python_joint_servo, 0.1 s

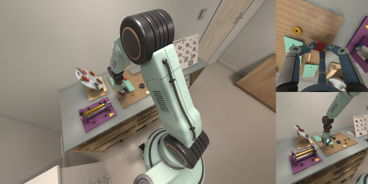R joints -12 31 109 -2 35 -66, 459 99 67, 1 0 -100, 18 98 0, 20, tips 0 -26 147, 12 8 147, -12 8 148. Torso joints 309. Base. Camera 33 176 691, 50 -27 -82, -47 -88 0
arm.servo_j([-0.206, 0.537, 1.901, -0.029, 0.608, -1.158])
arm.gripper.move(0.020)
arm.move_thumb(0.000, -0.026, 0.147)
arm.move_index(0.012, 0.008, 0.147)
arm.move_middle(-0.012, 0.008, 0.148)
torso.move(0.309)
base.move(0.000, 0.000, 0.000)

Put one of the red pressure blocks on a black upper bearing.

arm.servo_j([-0.207, 0.533, 1.897, -0.028, 0.617, -1.158])
arm.gripper.move(0.006)
arm.move_thumb(0.000, -0.016, 0.144)
arm.move_index(0.009, 0.001, 0.144)
arm.move_middle(-0.011, 0.002, 0.146)
